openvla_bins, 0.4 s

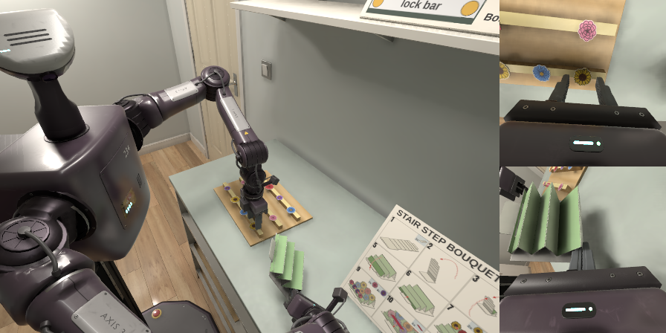R 126 350 767, -19 -8 98, 80 57 20, 0. L 16 192 974, 3 81 59, 47 51 -72, 48. Base. Camera 787, -4 -81 -59

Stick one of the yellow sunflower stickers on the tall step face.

128 128 128 128 128 128 1 128 139 136 127 130 128 110 128 128 128
